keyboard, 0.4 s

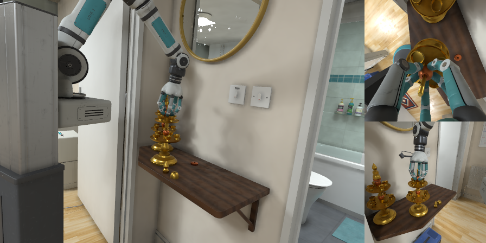R -60 131 1040, -16 98 10, 68 18 -71, 25, tips 0 -21 146, 21 -7 146, 13 17 146, -11 16 145, -19 -6 146. Base. Camera 384, 1 16 99, 100 -9 0

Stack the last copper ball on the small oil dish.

> z2 thumb -1 -18 10 index 26 -8 16 middle 11 23 14 ring -11 21 14 little -24 -8 15
